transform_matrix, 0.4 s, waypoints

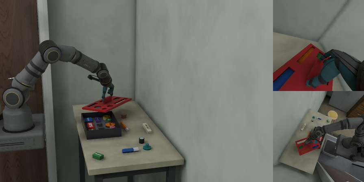R 527 217 127, -11 13 -99, 72 69 1, 44, tips 12 0 105, 12 75 105, 6 38 53. Base. Camera 222 -1632 703, 24 93 -28, 97 -24 1
matrix: -0.681 0.724 -0.109 0.527 0.713 0.689 0.131 0.217 0.170 0.011 -0.985 0.127; gripper: 0.044; thumb: 0.012 0.000 0.105; index: 0.012 0.075 0.105; middle: 0.006 0.038 0.053
base: 0.000 0.000 0.000

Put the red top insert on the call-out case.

matrix: -0.948 0.280 -0.154 0.488 0.272 0.960 0.070 0.129 0.168 0.024 -0.986 0.128; gripper: 0.028; thumb: 0.013 0.018 0.105; index: 0.014 0.057 0.104
